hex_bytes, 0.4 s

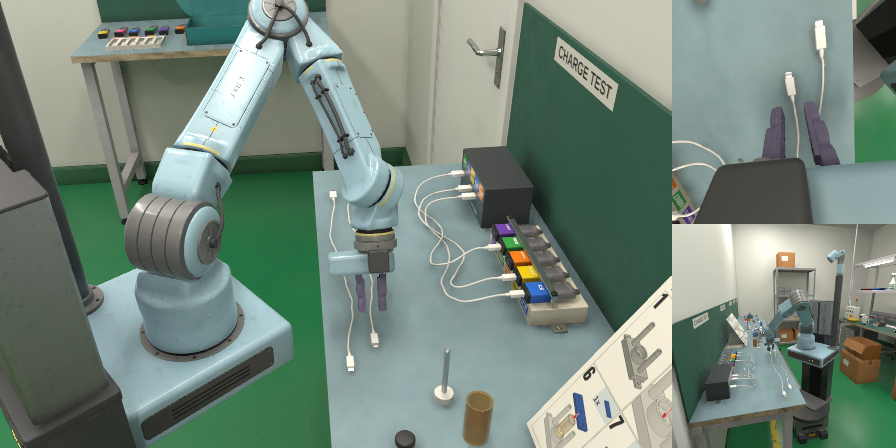R 47 667 797, 3 91 -42, -100 0 -7, 21. Base. Camera 1525, -2 54 84, 100 3 0

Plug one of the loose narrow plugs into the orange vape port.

7FF80E8B8800800800B67800800800
